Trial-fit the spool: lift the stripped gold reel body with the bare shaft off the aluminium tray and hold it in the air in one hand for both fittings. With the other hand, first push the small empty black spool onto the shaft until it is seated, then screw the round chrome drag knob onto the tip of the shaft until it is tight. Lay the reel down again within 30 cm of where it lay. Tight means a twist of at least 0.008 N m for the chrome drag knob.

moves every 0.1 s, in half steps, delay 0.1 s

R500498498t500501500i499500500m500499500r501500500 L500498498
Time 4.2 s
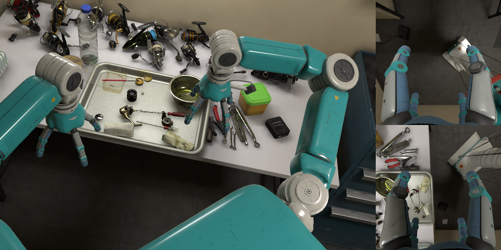C550 R541704434499600500419499441126t500427623i572500623m500572623r428500623e612665436 L456700397500600500581500558126t500573623i573500623m500427623r427500623e427660332

R488496505t500509500i491500500m500491500r509500500
R469492514500498500500t500512500i488500500m500488500r512500500
R444488526500496500500t500511500i489500500m500489500r511500500
R419486538500494500500t500508499i490500499m500490499r510500499
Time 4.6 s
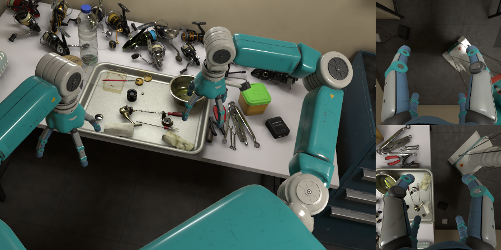C550 R536703436499600500420499440112t500437624i563500624m500563624r437500624e609665437 L456700397500600500581500558126t500573623i573500623m500427623r427500623e427660332

R400484545502494500500t500506500i489500500m500490500r510500500
R394482548502492500500t500505500i489500500m500489500r511500500e387496503
R392482550502490500500t500505500i488500500m500488500r512500500e382492491 L502496498
R392482552502490500500t500507500i489500500m500489500r511500500
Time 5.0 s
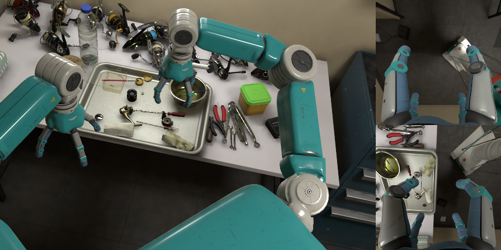C550 R514700446500600499424499436093t500445623i550500623m500551623r449500623e587665439 L456700397500600500581500558126t500573623i573500623m500427623r427500623e427660332

R400482545502492500500t500508500i489500500m500489500r511500500
R415484538502494500500t500508500i488500500m500488500r512500500
R431486533502496500500t500508500i488500500m500488500r512500500
R450488524t500508500i488500500m500488500r512500500
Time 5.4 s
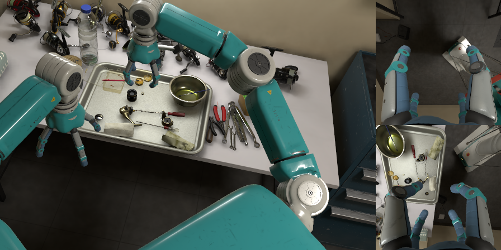C550 R492697456500600499427500431070t500454623i537500624m500538624r462500624e560665433 L456700397500600500581500558126t500573623i573500623m500427623r427500623e427660332

R467490516502498502500t500512500i489500500m500489500r511500500
R485494507t500512500i494500500m500494500r506500500
Rt500512500i496500500m500495500r505500500
Rt500502500i495500499m500495499r505500499
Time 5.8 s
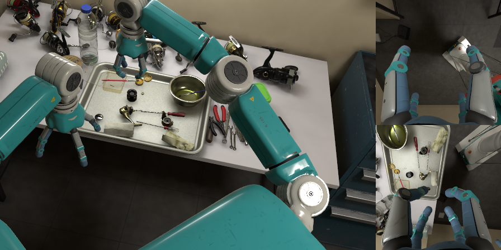C550 R486696459500600500428500430046t500467623i527500624m500527624r473500624e546666425 L456700397500600500581500558126t500573623i573500623m500427623r427500623e427660332

Rt500509497i484500494m500484494r516500494
Rt500505500i499500500m500499500r501500500
Rt500510497i491500496m500490496r510500496
R502494498t500500501i507500502m500507502r493500502
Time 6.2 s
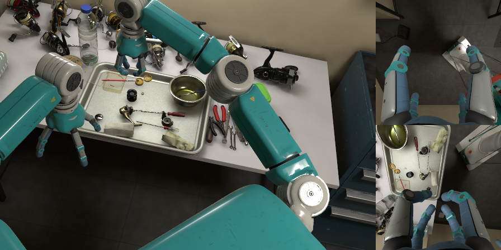C550 R486696459500600500428500430030t500475622i519500621m500519621r481500621e546666425 L456700397500600500581500558126t500573623i573500623m500427623r427500623e427660332

Rt500499501
hold
R502496498
hold
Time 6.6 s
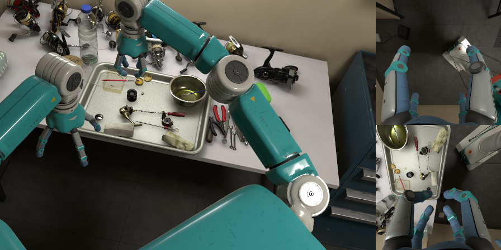C550 R486696459500600500428500430035t500475623i523500623m500523622r477500622e546666425 L456700397500600500581500558126t500573623i573500623m500427623r427500623e427660332

hold
R502502498 L500502498
R500512498e498522506 L500510498e496522504
R500522498e495540508 L500522500e491538509
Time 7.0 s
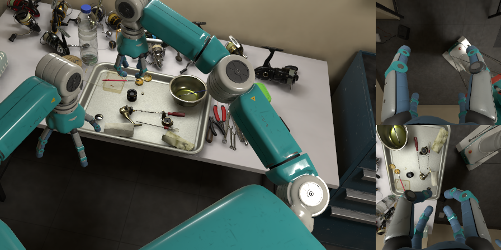C550 R487696458500600500428500430036t500475623i524500623m500524623r476500623e547666425 L456700397500600500581500558126t500573623i573500623m500427623r427500623e427660332

R500534500e497550512 L500534500e491550509
R500540500500500500500e501558516 L502540500e491556509
R502550498e502566520 L502548498e489562509
R502556498e504570522 L500554500e487562509
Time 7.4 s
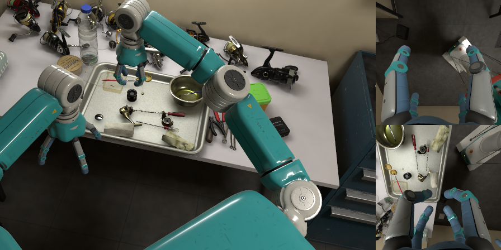C550 R486706459500600500428500430036t500475623i524500623m500524623r476500623e547677428 L456709398500600500581500558126t500573623i573500623m500427623r427500623e425671334

R502554500e502568520 L500552498498500500500e489560509
R500542498500500500500e499556514 L502542498e491554509
R500540496e499552514 L502540498e491554507
R500542498e501552514 L500542498e489554507
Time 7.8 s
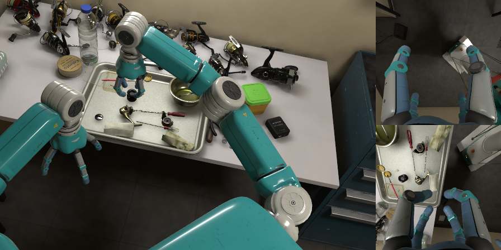C550 R486717459500600500428500431036t500475623i524500623m500524623r476500623e547691433 L456721398500600499581500558126t500573623i573500623m500427623r427500623e422684336

R502542500e503548514 L500542500e489554507
R502538498e503544514 L502540500e491552509
R502542498e503546514 L502542498e489554509
R500542498e503546514 L502542498e489554509
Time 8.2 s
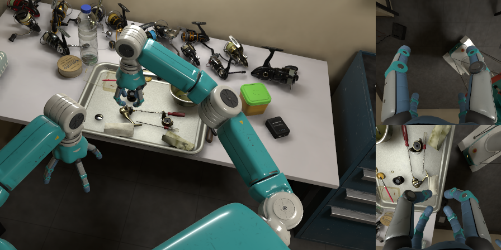C550 R486727459500600500428500431036t500475623i524500623m500524623r476500623e548702436 L456731398500600499581500558126t500573623i573500623m500427623r427500623e420696338

R500542498e503546514 L500542498e489554509
R502540498e503546514 L500540498e489554509
R502538498e503544514 L502538498e489554509
R500538498e503544514 L502538498e491552509
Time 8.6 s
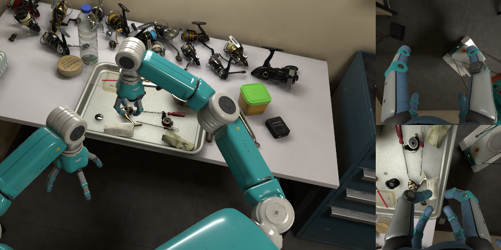C550 R486738459500600500428500430036t500475623i524500623m500524623r476500623e549713440 L456741398500600499581500558126t500573623i573500623m500427623r427500623e418708340

R502536498e503542514 L502536498e489552509
R502528496e503536512 L502530498e491550511
R502518496e501528510 L502518498502500500500e493542510
Re502518506 L502508496e495528508
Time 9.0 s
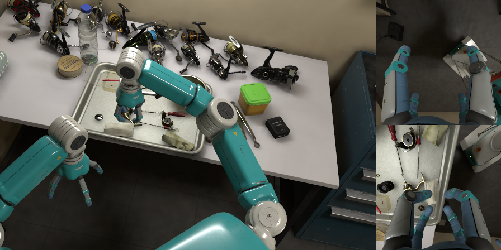C550 R486745459500600500428500430036t500475623i524500623m500524623r476500623e550722443 L456749398500600500581500558126t500573623i573500623m500427623r427500623e416719342

R502498498
hold
L502500498
R500504500500500500500
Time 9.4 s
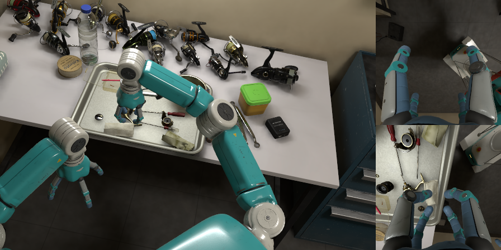C550 R487745458500600500428500430036t500475623i524500623m500524623r476500623e550723443 L456749397500600500581500558126t500573623i573500623m500427623r427500623e415722343

R500500498
R496502502
R485512509e488498493 Le500502500
R473524518e475496486
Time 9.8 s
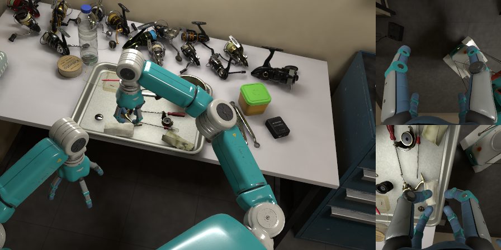C550 R486746459500600500428500431036t500475623i524500623m500524623r476500623e550723443 L456749397500600500581500558126t500573623i573500623m500427623r427500623e415722343

R460534527e460496475
R456544529e450508472
R460558527e454526476
R470564522
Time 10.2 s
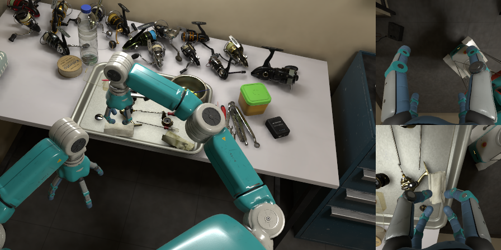C550 R477756465500600500428500431036t500475623i524500623m500524623r476500623e542723438 L456750397500600500581500558126t500573623i573500623m500427623r427500623e415722343

R485558511
R496548504
R498534500
R498522498
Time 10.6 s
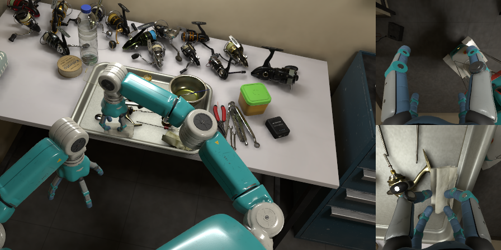C550 R473768467500600500428500431036t500475623i524500623m500524623r476500623e538730438 L456750397500600500581500558126t500573623i573500623m500427623r427500623e415722343

hold
R502500500
Ri501500501m500501501
hold
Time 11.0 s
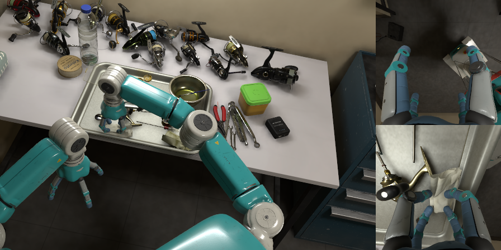C550 R473770467500600500428500431035t500475623i524500623m500524623r476500623e538732439 L456750397500600500581500558126t500573623i573500623m500427623r427500623e415722343

hold
Rt500503500i498500501m500499501r501500501
Rt500511500i490500500m500490500r510500500
Rt500503499i496500499m500496499r504500499
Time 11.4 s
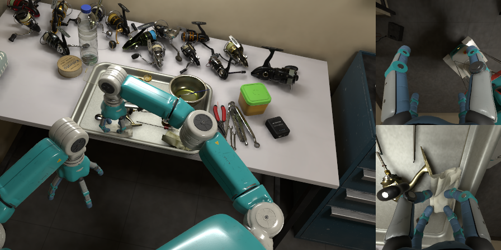C550 R473770467500600500428500431033t500477623i523500623m500524623r476500623e538732439 L456750397500600500581500558126t500573623i573500623m500427623r427500623e415722343

Rt500507497i489500496m500489496r510500496
Rt500510495i485500493m500485493r514500493
Rr513500495
Rt500506498i491500497m500491497
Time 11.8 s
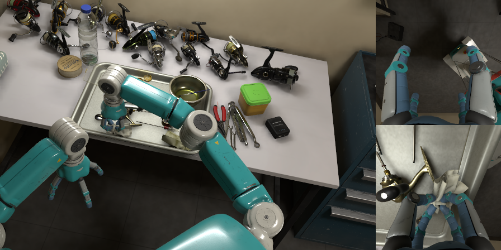C550 R473770467500600500428500431010t500488620i510500619m500511619r489500619e538732439 L456750397500600500581500558126t500573623i573500623m500427623r427500623e415723343

R494496500502500502500i495500498m500495498r504500499
R486496503t500502500i494500498m500494498
R482496503504500504500i494500497r504500498
R482498503504500504500t500503499r505500498
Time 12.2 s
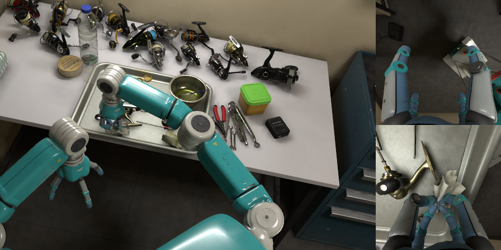C550 R471770468499600501428500431007t500490620i509500620m500510620r491500619e536732437 L456750397500600500581500558126t500573623i573500623m500427623r427500623e415722343

R484498505504500504500i493500497m500493497
R484496503t500503499r506500498
R490496501502500502500
Rt500504498i492500496m500492496
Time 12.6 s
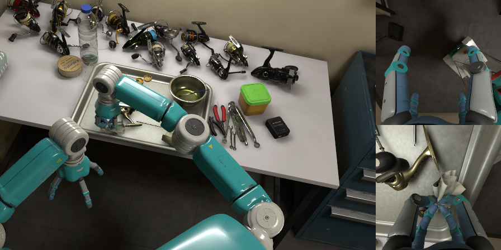C550 R467770469496600503428499431007t500490620i509500620m500510620r491500620e532732434 L456750397500600500581500558126t500573623i573500623m500427623r427500623e415722343

Rr506500497
Rr507500497
hold
Rt500500499i497500498m500497498r501500499
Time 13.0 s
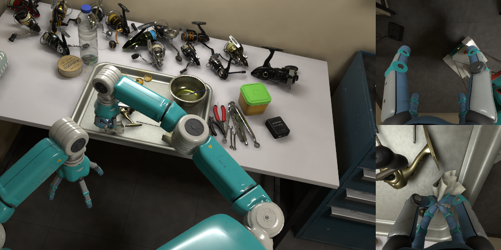C550 R467770469496600503428499431007t500490621i509500621m500510620r491500620e532732433 L456750397500600500581500558126t500573623i573500623m500427623r427500623e415722343

Rt500489502i510500502m500510502r489500502
Rt500479503i521500503m500521503r478500503
Rt500479502i523500502m500523502r478500503
Rt500487501i518500501m500516501
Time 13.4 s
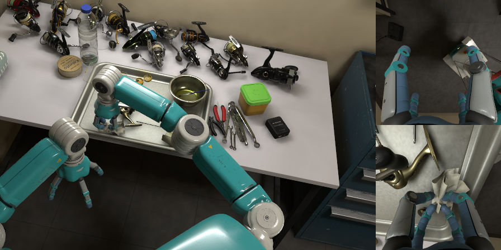C550 R467770469496600503428499431031t500476623i520500622m500521622r479500622e532732433 L456750397500600500581500558126t500573623i573500623m500427623r427500623e415723343

Ri514500501m500511501
Ri510500500m500505500
Ri508500501m500501500r498500500
R502480500
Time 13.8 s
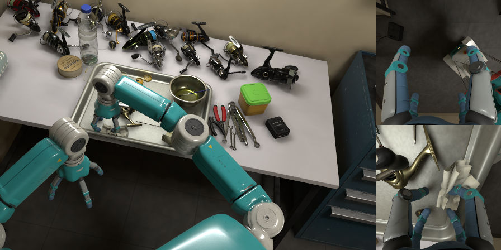C550 R467770469496600503428499431053t500468623i534500622m500534623r468500623e532732433 L456750397500600500581500558126t500573623i573500623m500427623r427500623e415723343

R506458502
R510442505502494502500i499500500
R512434507502488504500i495500500
R511430509500486506500
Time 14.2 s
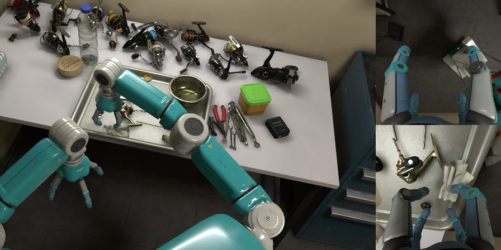C550 R468761470495600503430499428052t500467623i538500623m500533623r467500623e530728431 L456750397500600500581500558126t500573623i573500623m500427623r427500623e415723343

R519434509499484508500i496500500
R531440518501478508500
R542444527501476510500
R546456530501476510500
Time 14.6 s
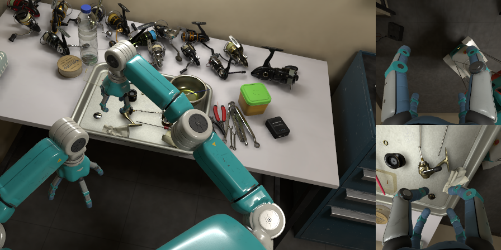C550 R473748474488599502442495419052t500468623i533500623m500533623r467500623e531721429 L456750397500600500581500558126t500573623i573500623m500427623r427500623e415722343

R561484541503476510500e593500565
R563510543503480510500
R548518530
R525512514500496502500
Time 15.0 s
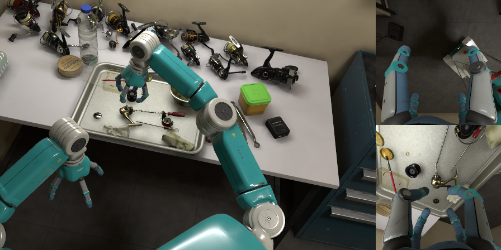C550 R485746482480598502455493411052t500468623i533500623m500533623r467500623e549720442 L456750397500600500581500558126t500573623i573500623m500427623r427500623e415722343

R510506505
R504500500
hold
hold
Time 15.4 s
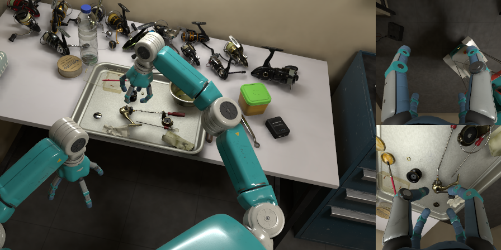C550 R487747484480598502456493410052t500468623i533500623m500533623r467500623e553722444 L456750397500600500581500558126t500573623i573500623m500427623r427500623e415722343

R490520499500498500500t500505500i495500500m500495500r505500500
R480544498500496500500
R480560498t500505500i495500500r505500500
R484562499500498500500t500505500i495500500m500495500r505500500
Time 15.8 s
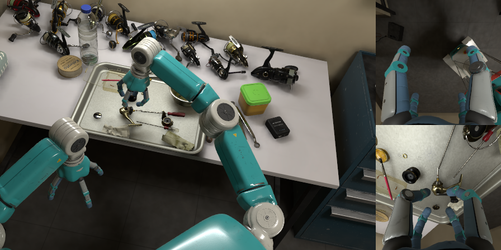C550 R484754484480598501458493410045t500472623i529500623m500529623r471500623e552725445 L456750397500600500581500558126t500573623i573500623m500427623r427500623e415722343

R488550499t500504500i495500500m500495500r505500500
R492534499t500501500i499500500m500499500r501500500
R498514498t500507498i491500497m500491497r509500497
R500502498t500501500i498500500m500498500r501500500
